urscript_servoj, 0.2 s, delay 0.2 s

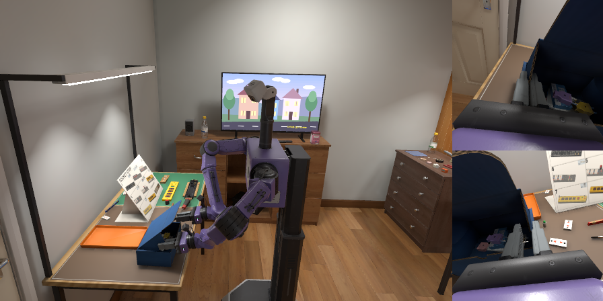R joints 99 -21 40 99 -8 117 110, 479 63 897, 98 -4 -21, -4 -100 -1, 21. L joints 86 63 42 121 -62 82 108, 519 273 888, 98 0 -19, 0 -100 2, 6. Torso joints 778. Base. Camera 235 1290 1687, 1 -95 -32, -100 -1 2
servoj([1.7259, -0.3744, 0.6976, 1.7220, -0.1375, 2.0449, 1.9132]) # right
rq_move(199) # right
servoj([1.5010, 1.1011, 0.7305, 2.1112, -1.0784, 1.4307, 1.8823]) # left
rq_move(238) # left
set_torso([0.778])
set_base([0.000, 0.000, 0.0000])

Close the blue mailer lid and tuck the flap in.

servoj([1.7124, -0.1912, 0.9994, 1.8422, -0.0214, 2.0700, 1.6231]) # right
rq_move(215) # right
servoj([1.4976, 1.0989, 0.7307, 2.1093, -1.0845, 1.4359, 1.8837]) # left
rq_move(243) # left
set_base([0.000, 0.000, -0.0002])
